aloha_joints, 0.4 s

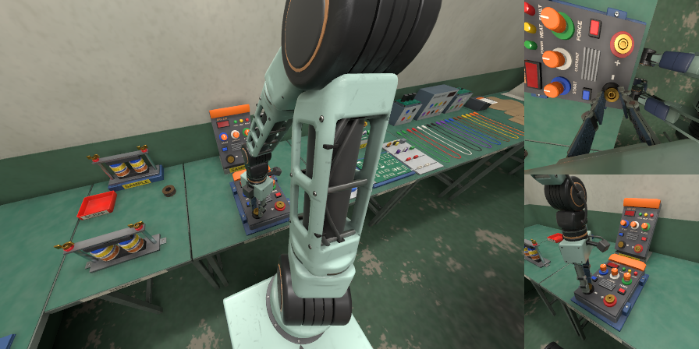R joints 22 14 19 136 -8 31 -111, 351 -19 95, 0 1 -100, -90 -43 0, 30. Torso joints 324. Base. Camera -5 105 681, 64 -26 -72, -37 -93 0
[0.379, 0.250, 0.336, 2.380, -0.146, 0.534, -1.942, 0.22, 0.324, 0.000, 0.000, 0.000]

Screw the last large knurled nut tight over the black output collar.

[0.205, 0.245, 0.150, 2.372, -0.067, 0.543, -1.121, 0.16, 0.324, 0.000, 0.000, 0.000]
